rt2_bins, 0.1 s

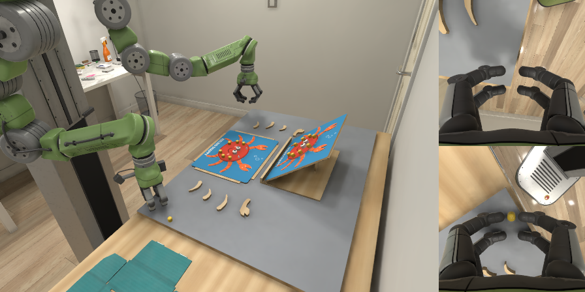R 277 -176 11, 0 0 -100, -62 78 0, 20, tips 18 -18 131, 18 17 131, -18 17 131, -18 -17 131. L 513 456 75, 1 0 -100, -98 21 -1, 19, tips 18 17 131, 18 -17 131, -18 -17 130, -18 17 130. Base. Camera 606 -741 580, -17 83 -53, 98 16 -6

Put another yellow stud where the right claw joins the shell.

0 128 128 128 128 128 128 227 128 133 128 128 124 128 128 124 128 128 132 128 128 128 128 128 128 128 217 128 128 128 128 128 128 128 128 128 128 128 128 128 128 128
